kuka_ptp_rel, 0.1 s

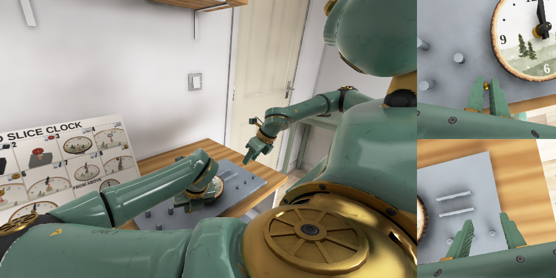R joints 108 59 -107 130 -143 86 52, 480 -234 92, 40 1 -92, 1 -100 0, 45. L joints 84 37 -90 127 -159 99 39, 453 89 53, 37 -14 -92, -38 -93 -1, 11. Torso joints 251. Base. Camera 85 354 483, 68 -61 -41, -66 -75 3

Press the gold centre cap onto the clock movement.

L: PTP_REL {A1 1.64, A2 -3.13, A3 0.89, A4 -2.51, A5 1.41, A6 1.37, A7 -0.51}
L: GRIP(6.9)
